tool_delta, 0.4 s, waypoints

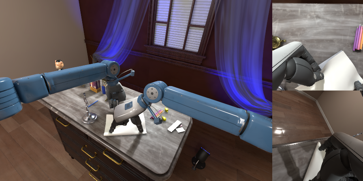R -35 542 473, -1 98 18, -100 0 -5, 91, tips 21 -10 177, 21 142 178, 9 62 105, -14 57 94, -30 55 84. L -56 544 577, 19 73 -66, -3 -67 -74, 0, tips 23 -57 177, 23 -75 179, 9 -64 89, -14 -61 80, -31 -59 72. Camera 567, 2 54 84, 100 -3 0

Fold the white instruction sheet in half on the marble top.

R502500504500500500501t500500500i500502499m500500500r500500500l501500501 L500499501501500500500t502469487i506531487m500500500r500500500l501501501
